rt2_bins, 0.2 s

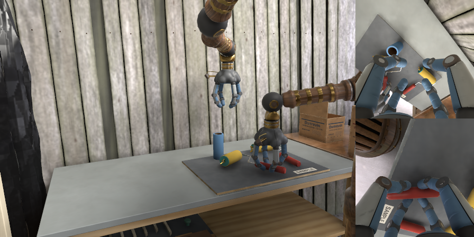R 493 -80 45, 7 -4 -100, 94 -32 8, 33, tips 0 -26 177, 26 -3 177, -2 26 177, -25 5 177. L 814 -67 277, 1 1 -100, 100 -3 1, 60, tips 0 40 179, 40 0 179, 0 -39 179, -40 0 179. Base. Camera -389 669 491, 92 -35 -20, -36 -93 -4

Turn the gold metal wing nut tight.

0 128 129 120 123 126 130 231 130 115 135 146 114 139 116 146 139 109 143 140 128 128 128 128 128 128 177 128 128 128 128 128 128 128 128 128 128 128 128 128 128 128
